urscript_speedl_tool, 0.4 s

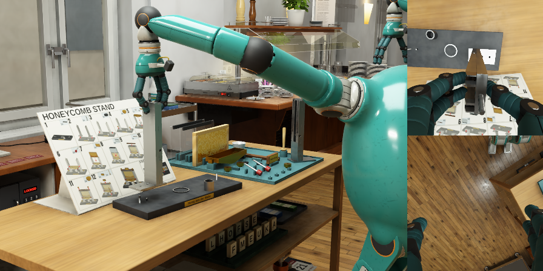R 739 104 2078, 1 100 0, -91 1 -42, 126, tips 0 -75 146, 12 74 147, -12 74 147. L -142 201 1421, 2 100 1, -69 2 -72, 18, tips 0 18 145, 12 -17 146, -12 -17 146. Base. Camera 480, 0 19 98, 100 0 0

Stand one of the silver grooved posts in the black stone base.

speedl(in_tool([0.000, 0.000, 0.000, 0.00, 0.00, 0.00]), a=5) # right
rq_move(0) # right
set_thumb([0.000, 0.000, 0.000]) # right
set_index([0.000, 0.000, 0.000]) # right
set_middle([0.000, 0.000, 0.000]) # right
speedl(in_tool([-0.001, 0.012, 0.016, 0.00, 0.00, 0.00]), a=5) # left
rq_move(249) # left
set_thumb([0.000, 0.000, 0.000]) # left
set_index([0.000, 0.000, 0.000]) # left
set_middle([0.000, 0.000, 0.000]) # left
set_base([0.000, 0.000, 0.000])
